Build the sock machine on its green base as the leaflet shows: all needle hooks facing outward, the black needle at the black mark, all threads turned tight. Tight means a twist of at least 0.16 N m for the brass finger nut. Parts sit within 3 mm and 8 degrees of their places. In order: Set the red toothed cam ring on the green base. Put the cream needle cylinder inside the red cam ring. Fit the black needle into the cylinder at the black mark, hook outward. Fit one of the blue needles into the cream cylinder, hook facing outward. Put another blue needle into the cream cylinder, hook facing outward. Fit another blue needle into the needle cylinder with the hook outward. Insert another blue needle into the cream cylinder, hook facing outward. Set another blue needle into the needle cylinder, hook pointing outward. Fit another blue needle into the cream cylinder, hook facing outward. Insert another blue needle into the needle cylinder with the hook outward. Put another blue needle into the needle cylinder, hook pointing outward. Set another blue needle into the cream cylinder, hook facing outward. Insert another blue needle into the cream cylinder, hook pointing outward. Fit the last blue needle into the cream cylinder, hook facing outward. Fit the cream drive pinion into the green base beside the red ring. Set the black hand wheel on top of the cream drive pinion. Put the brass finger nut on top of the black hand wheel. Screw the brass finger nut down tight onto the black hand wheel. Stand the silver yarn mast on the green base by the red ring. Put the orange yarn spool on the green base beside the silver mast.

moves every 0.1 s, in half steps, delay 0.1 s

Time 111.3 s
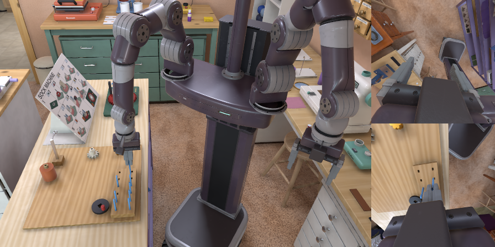C540 R449705441500600499598500518004e460583456 L587654382499600500414499551094e579543426

R463462610503454501500
R460470622503450501500
R459476625503448501500e462472586
R459478625502448499500e467478590
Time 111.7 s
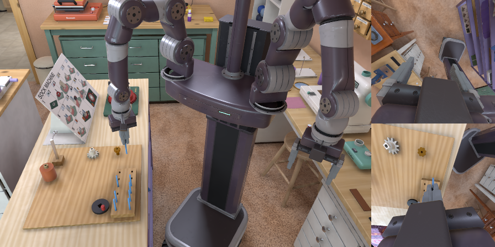C540 R442698462500600499587501549004e454574470 L587654383499600500414499551094e579543426

R459480625502448499500e475482597
R459482625503448501500
R461484629504446500500
R461484629504446500500
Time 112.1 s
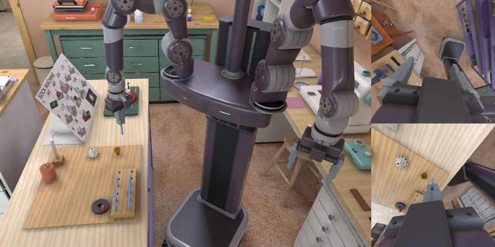C540 R434694488500600498564501577004e449569490 L587654383499600500414499551094e579543426

R458486628504446500500e493496589 Le500498500
R458488628503446501500e500500585
R460488627503448501500e498504581
R462488626504448500500e496504573
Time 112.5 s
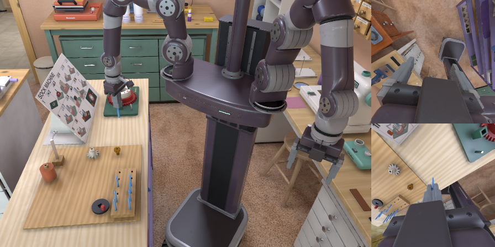C540 R425691514500600498529502596004e446568509 L587654383499600500414499551094e579543426

R462488626504448500500e494510570
R460490627504446500500e494514568
R460492627504446500500e493520566
R459494625504446500500e492528564
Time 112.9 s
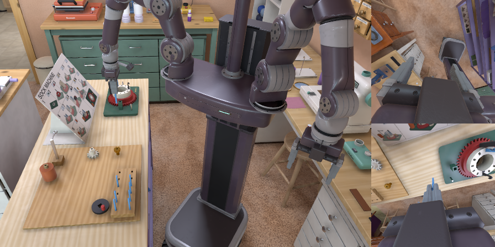C540 R417689539500600499491501600004e446570525 L587654383499600500414499551094e579543426

R461498624502446499500e491536563 Le499500503
R463502623502448499500
R464508616503452501500
R470520593503460501500
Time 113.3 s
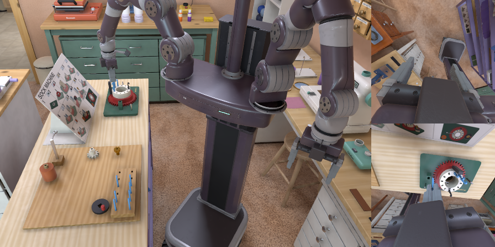C540 R408689565501600499454501589004e444577538 L587654383499600500414499551094e579543426

R480530563503472501500
R490532534503484501500
R496526511
R500514500
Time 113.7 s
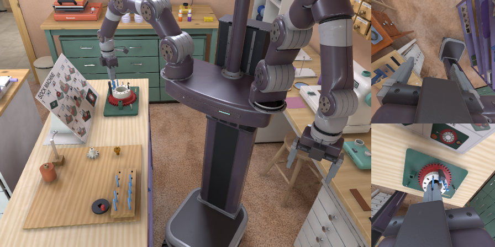C540 R405695577501600499440501580004e441587547 L587654383499600500414499551094e579543426

hold
hold
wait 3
R501500497
R503500496
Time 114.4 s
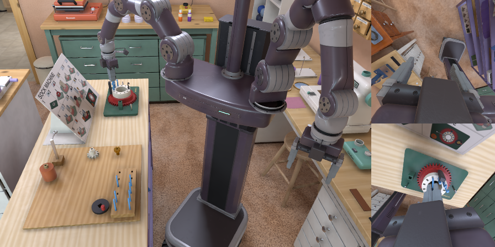C540 R405696577500600500439500580004e441588547 L587654383499600500414499551094e579543426

R503498496
hold
hold
hold
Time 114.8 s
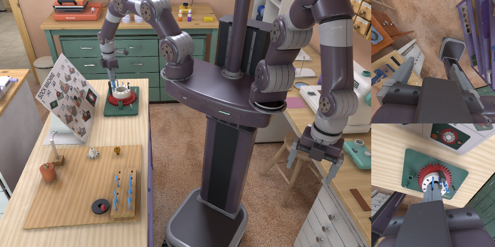C540 R405696577500600500439500580004e441588547 L587654383499600500414499551094e579543426

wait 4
R502500499501502502500
R500504500
R502508499500502500500
R502508499
R502508499
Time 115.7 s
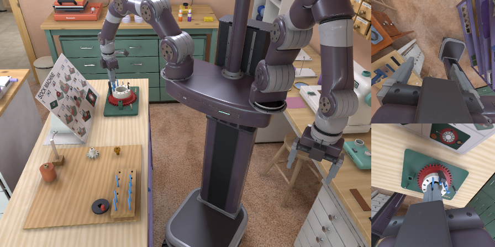C540 R405697577500600500440500580004e440589547 L587654383499600500414499551094e579543426

R502510499
R502510499
R499508498
R499508498
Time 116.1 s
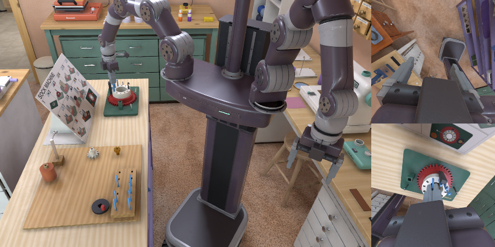C540 R405700577500600500440500580004e440591548 L587654383499600500414499551094e579543426

R502508499
R502508499
R502508499
R502510499
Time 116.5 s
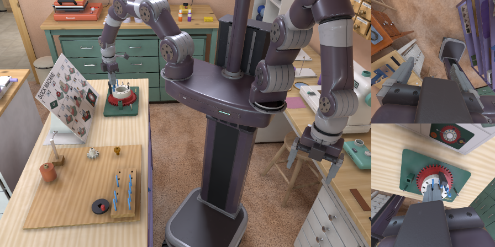C540 R405702577500600500441500580004e440592548 L587654383499600500414499551094e579543426

R502510499
R502508499
R501508497
R501508497
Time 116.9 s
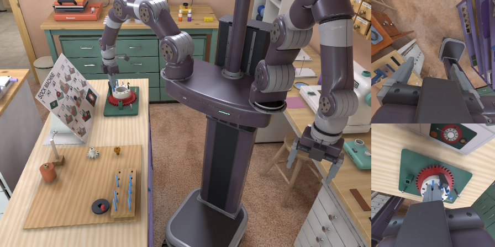C540 R405704577500600500441500580004e439594548 L587654383499600500414499551094e579543426

R502508499
R502508499
R502508499
R502508499
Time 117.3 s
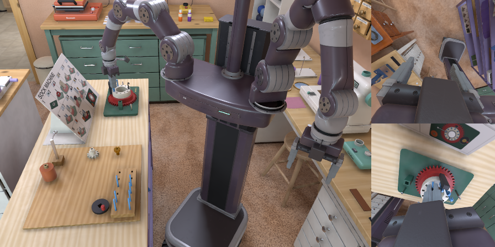C540 R405706577500600500441500580004e439596549 L587654383499600500414499551094e579543426

R502506499
R502504499
hold
hold
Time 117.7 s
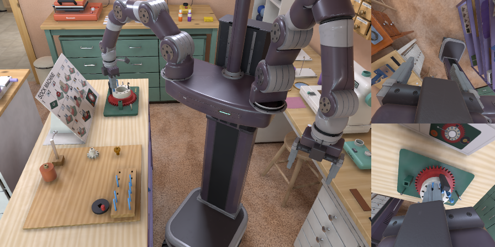C540 R405707577500600500440500580004e438597549 L587654383499600500414499551094e579543426

R500500500
hold
hold
hold
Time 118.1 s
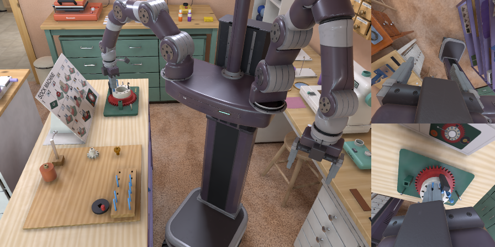C540 R405707577500600500441500580004e438597549 L587654383499600500414499551094e579543426

R502498499
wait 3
R502498499500500500510
R502498499500500500506
hold
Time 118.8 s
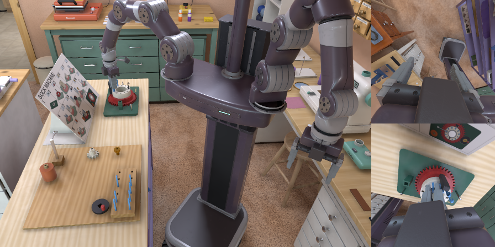C540 R405707577500600500441500580014e439597549 L587654383499600500414499551094e579543426

R499492498
R501484497
R501468497
R502452499
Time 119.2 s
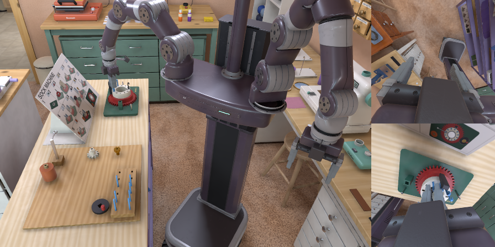C540 R405705577500600500441500580010e439595549 L587654383499600500414499551094e579543426

R505446484500496500500
R512452456500492500500
R517464422500486500500
R524474392500478500500
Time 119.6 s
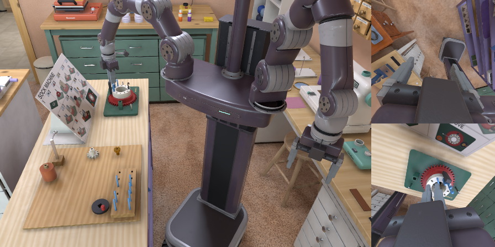C540 R406695571499600500437499578010e441586545 L587654383499600500414499551094e579543426

R529482374499474498500
R533488368499474498500
R533494368497474499500
R533498368497472499514
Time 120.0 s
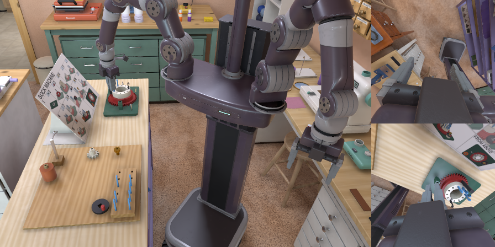C540 R412692545500600501424499566010e442576531 L587654383499600500414499551094e579543426

R532502366497472499500
R532502366497474499500
R533502365497474499500
R532504366497472499500
